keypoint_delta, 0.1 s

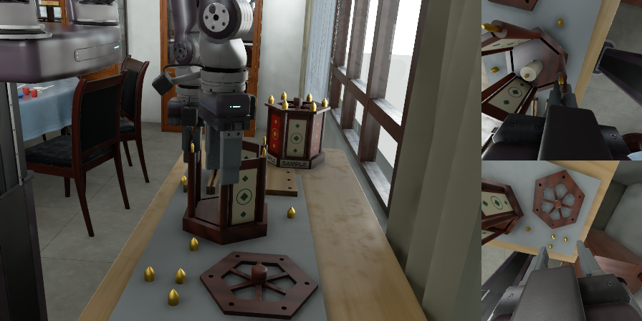R -19 237 648, 1 100 0, 37 0 -93, 58. L -92 308 911, 0 100 0, -100 0 6, 9. Base. Camera 471, 1 32 95, 100 -4 0

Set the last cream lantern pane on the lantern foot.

R500500500 L510501498500500502482501503 B500500500
